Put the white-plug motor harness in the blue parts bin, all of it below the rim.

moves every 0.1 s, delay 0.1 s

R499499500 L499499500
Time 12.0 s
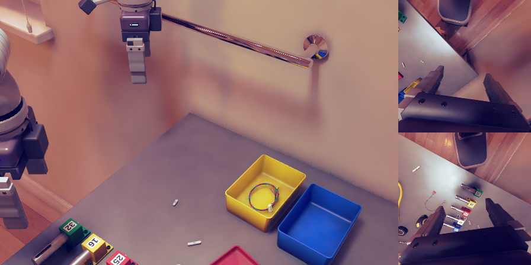C539 R438619362499600500498500600094e405501356 L470616447499600500498500600094e420511446

B500501497
B501504488
B502508477
B503512466
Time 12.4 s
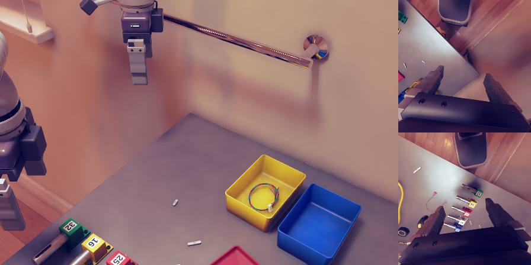C539 R437619361499600500501500600094e404501356 L472616445499600500501500600094e421511445

B504516456
B505520447
B505522439
B506524432
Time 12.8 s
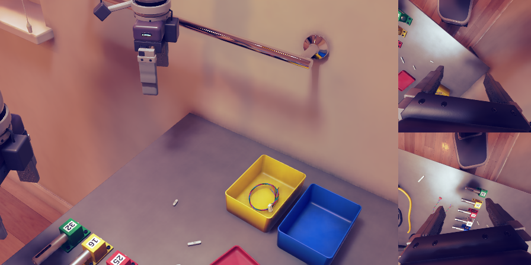C539 R433619358499600500516500599094e401501357 L480616436499600500515500599094e429511443

B507525428
B507526425
B507527424
B507527425
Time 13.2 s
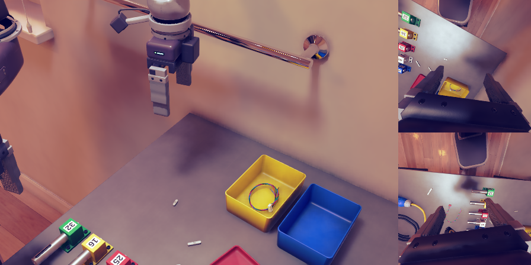C539 R426619353499600500538500593094e394501359 L489616419499600501537500593094e440511438

B507525428
B507524432
B506522437
B505519445
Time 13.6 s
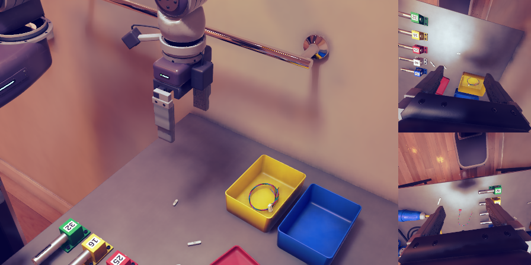C539 R418619351499600500557500582094e388501364 L494616401499600501556500583094e451511430

B504516454
B503513464
B502509475
B501505486
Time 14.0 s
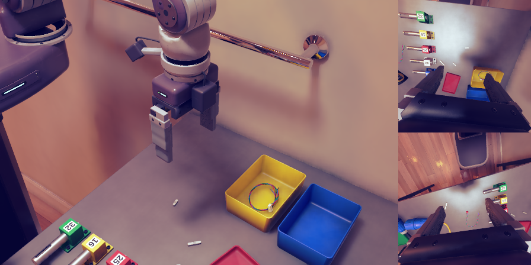C539 R413619350500600500567500574094e385501367 L495616390499600501567500574094e457511423

hold
hold
hold
hold
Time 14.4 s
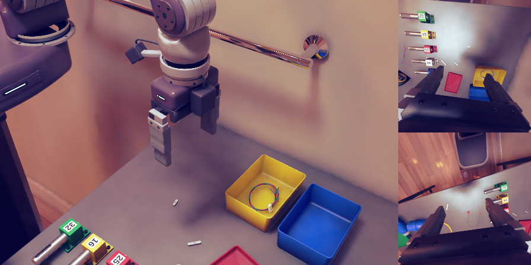C539 R412619350500600501568500573094e384501368 L495616388500600501568500573094e457511422

hold
L506503502500500500490
L514508503500500500469
L523513504499500499500
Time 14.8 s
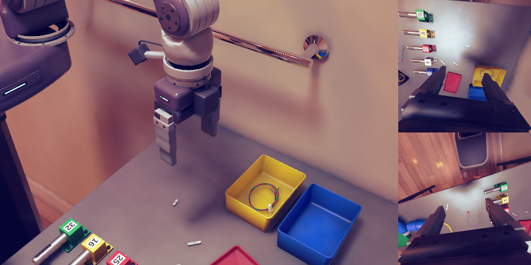C539 R412619350500600501568500573094e384501368 L497617389499600501568500573070e458512422

L531518505499500499473
L538524507499501499500
L540528507499501498496
L537529507499500498500
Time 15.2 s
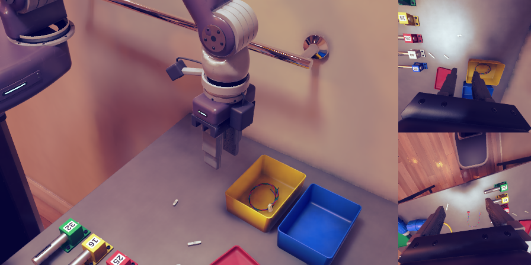C539 R413619350500600501568500573094e384501368 L512627391500600500568501573032e469520420

L532528506499500498500
L524526504499500498500
L516523503499500498500
L509518502499500498500
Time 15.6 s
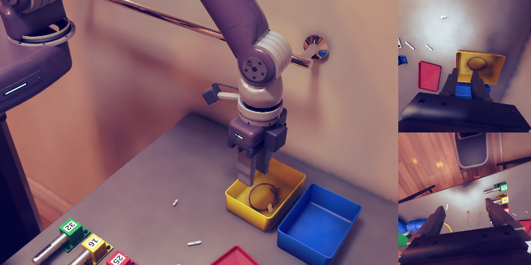C539 R413619350500600500568500573094e384501368 L525639393501600498568501573032e480533420

L504512501
L500505500
L499501500
hold
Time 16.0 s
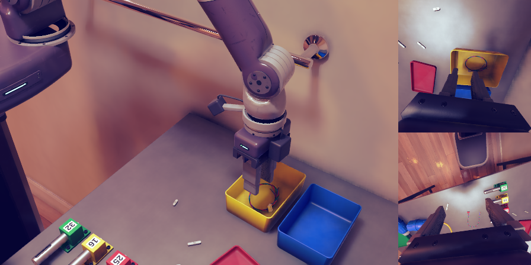C539 R413619350500600500568500573094e384501368 L527644393502600498568500573032e482538419

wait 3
L498498500
hold
hold
L499498501
hold
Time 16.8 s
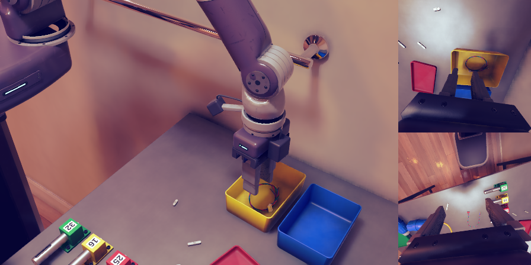C539 R413619350500600501568500573094e384501368 L527644393502600498568500573032e482537419

hold
L499505503500500500494
L500512505
L500520505
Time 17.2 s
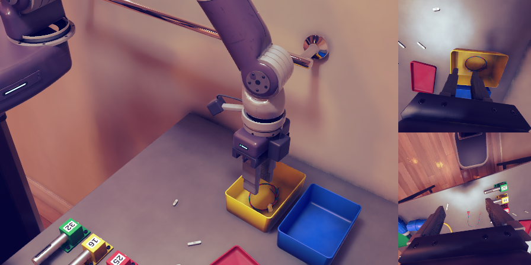C539 R413619350500600501568500573094e384501368 L527645394502600498569500573026e482538419

L499525504500501499500
L499525503
L499522501
L499516500
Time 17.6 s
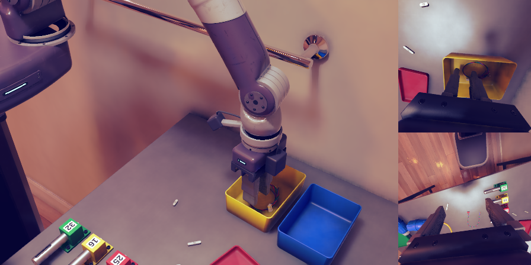C539 R413619350500600500568500573094e384501368 L527655395503600498569500572026e485545419

L499510500
L499505500
L499502501
hold
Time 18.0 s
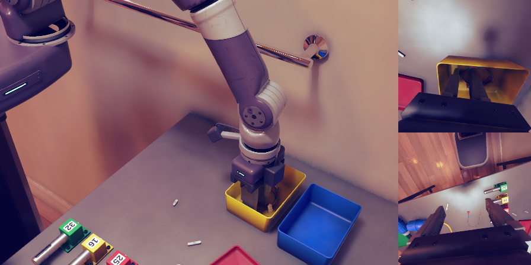C539 R413619350500600500568500573094e384501368 L527661395503600498569500572026e486549418

hold
L499499500500500500474
hold
hold
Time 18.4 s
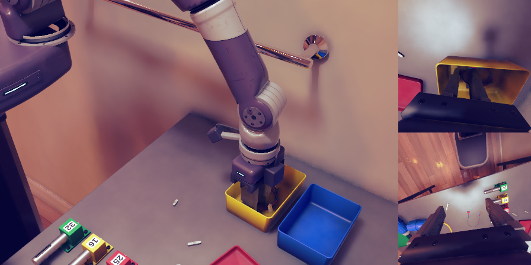C539 R413619350500600500568500573094e384501368 L527661395503600498569500572024e487550418

hold
hold
hold
hold
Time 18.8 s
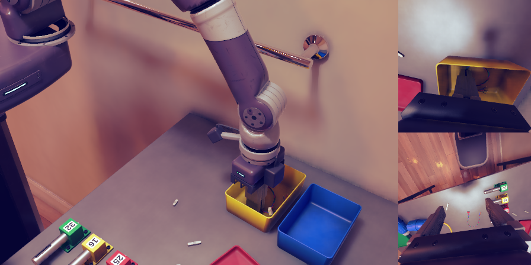C539 R413619350500600501568500573094e384501368 L527661395503600498569500572002e487550418

L499492500
L499484500
L498474501
L498467501
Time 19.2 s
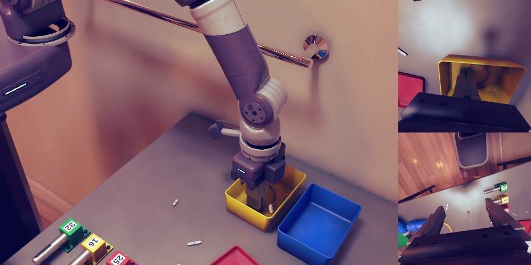C539 R413619350499600501568500573094e384501368 L527657395503600498569500572002e485544419

L499460500498499499500
L500456499497498497500
L501454499496497495500
L503455497495496494500
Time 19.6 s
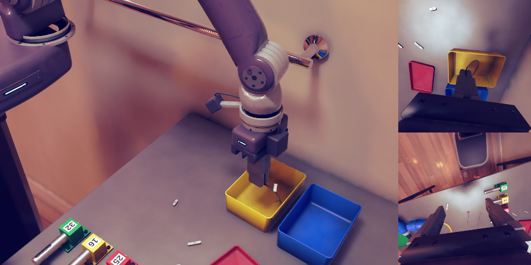C539 R413619350499600501568500573094e384501368 L527642395506600495568500573002e481534421

L512463488495496494500
L521473478495497494500
L526487473495497495500
L526498473495497495500
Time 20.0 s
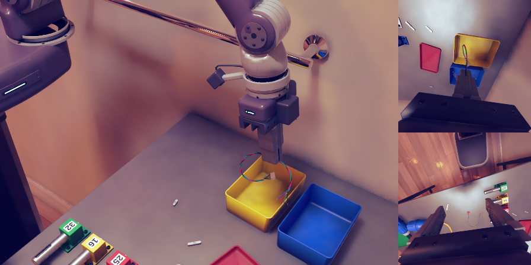C539 R412619350500600500568500573094e384501368 L532625390516598488564499577002e476526423

L522502477495498495500
L517501482496498495500
L512501488497498496500
L508500492498499497500
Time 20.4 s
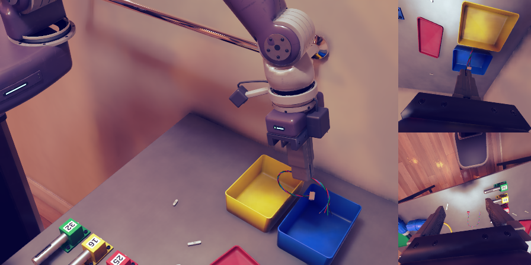C539 R413619350499600501568500573094e384501368 L543626379522596483561500579002e480532419

L503500496
hold
L499499500
hold
